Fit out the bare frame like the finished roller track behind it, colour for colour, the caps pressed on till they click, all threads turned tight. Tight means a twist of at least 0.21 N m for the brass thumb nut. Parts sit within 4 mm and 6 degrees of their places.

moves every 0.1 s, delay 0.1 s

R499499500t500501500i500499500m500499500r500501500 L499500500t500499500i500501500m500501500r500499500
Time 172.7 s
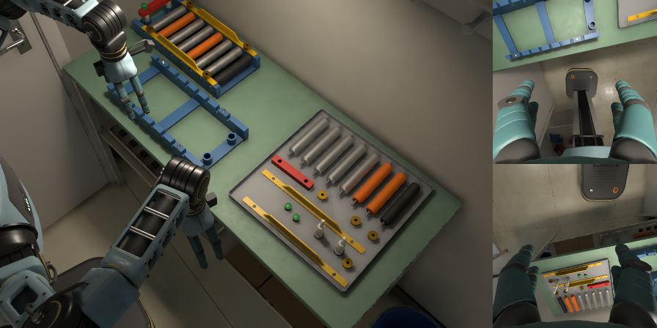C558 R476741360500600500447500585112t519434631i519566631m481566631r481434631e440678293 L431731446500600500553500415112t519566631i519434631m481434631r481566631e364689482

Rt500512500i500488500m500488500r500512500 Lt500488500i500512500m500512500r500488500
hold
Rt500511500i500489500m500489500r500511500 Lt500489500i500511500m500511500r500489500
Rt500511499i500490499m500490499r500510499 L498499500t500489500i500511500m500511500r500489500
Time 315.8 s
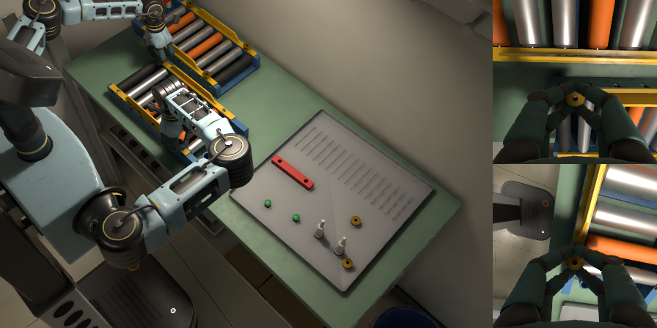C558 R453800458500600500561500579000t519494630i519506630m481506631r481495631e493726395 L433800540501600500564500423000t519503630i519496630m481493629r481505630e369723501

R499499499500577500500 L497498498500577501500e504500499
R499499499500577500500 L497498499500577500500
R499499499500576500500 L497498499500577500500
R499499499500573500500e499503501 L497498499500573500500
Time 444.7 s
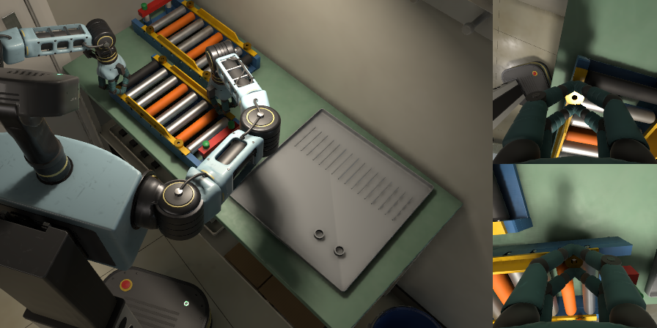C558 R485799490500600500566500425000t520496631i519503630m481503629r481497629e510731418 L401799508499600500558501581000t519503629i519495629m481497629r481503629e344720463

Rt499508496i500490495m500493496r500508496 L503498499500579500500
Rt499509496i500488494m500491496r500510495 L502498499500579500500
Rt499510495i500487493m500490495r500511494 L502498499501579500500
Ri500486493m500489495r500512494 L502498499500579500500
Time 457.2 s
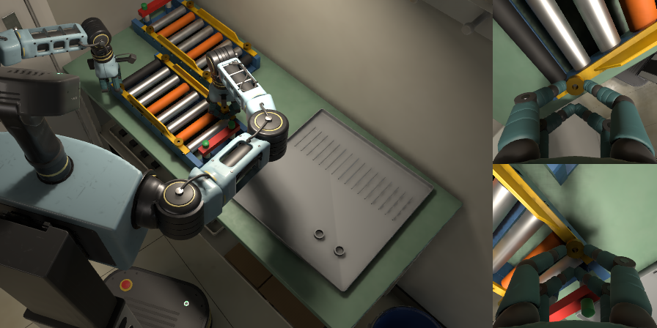C558 R485799486500600500600500503021t518482631i519519631m481505627r481493627e514731415 L398800510500600500512500401019t520518630i519482630m481495626r481505626e341722463

R496499499500526500500t501514495i499478491r500509495 L500499503501527500500t498474487i501538476m500523484r500477484
R498499501500518500500i499478491m500491495r500510495 L500499502500518500500i502538476
Ri498479491 L499499501i502538476
Ri498480492 Li502536476
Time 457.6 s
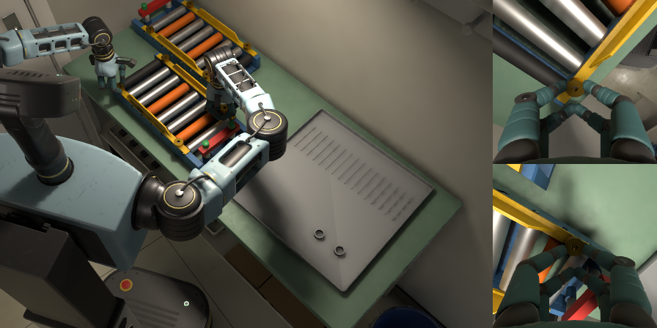C558 R484799485500600500597500474019t518482631i519517630m481505627r481493627e513730415 L399800511500600500483500401018t520517630i519483630m481495626r481505626e342723463

Ri498482493m500492496r500509496 L496499500500502500500i502536478m500522485r500478485
Ri498482493r500508496 Lt499476488i502535478
Rt501513495i498483493m500493496 Li502535478
Rt501507498i499491497m500496498r500504498 Lt499487495i501520491m500512493r500488493
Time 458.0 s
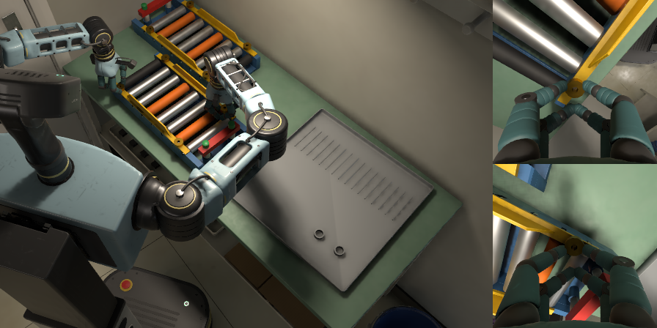C558 R484799485500600500596500471019t517482631i519517631m481505627r481493627e513730415 L399800511500600500479500402018t519517630i519483630m481495626r481505626e343723463

Rt501500500i500499500m500499500r500501500 L496498500t500500501i500501500m500501500r500499500
R500498501t500498500i500502500m500502500r500498500 Lt500502500i500498500m500498500r500502500
Rt500496500i500504500m500504500r500496500 L496498500t500504500i500496500m500496500r500504500
Rt500494500i500507500m500512502r500489502 Lt499505500i500495500m500490502r500510502
Rt501494500i500508500m500514503r500487503 Lt499506500i500494500m500487503r500513503
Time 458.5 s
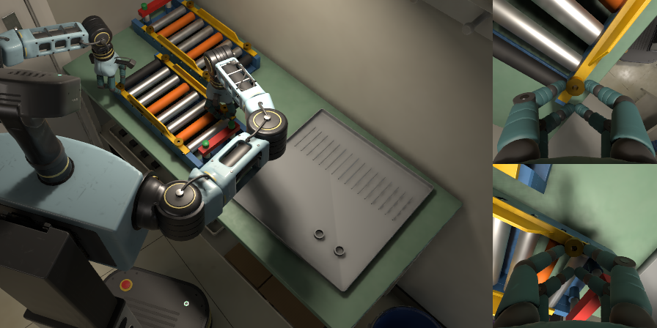C558 R484799485500600500596500470025t517478631i519520631m481507627r481491628e513730416 L398799511500600500479500402025t520521631i519480631m481492626r481508626e342723463

R499493499t501498500i500504500m500513503r500488503 L500493498t499505500i500497500m500487504r500513504
R500482499t501501500i500501500m500509502r500492502 L500482498t500501500m500491503r500510503
R500466499m500506501r500495501 L500466498m500494502
R500449499 L500449499r500504501
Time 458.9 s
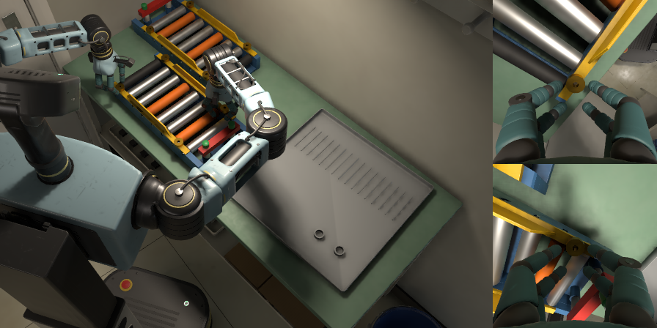C558 R484797486500600500595500470036t518474631i519526631m481521630r481478631e513730416 L398798511500600500479500402035t519527631i519475631m481479630r481521630e342722463

R500440498r500498500 L500440499e497474498
R500439498 L500439498m500498500e499473498
R500451498 L500451498
R500470498 L500469498
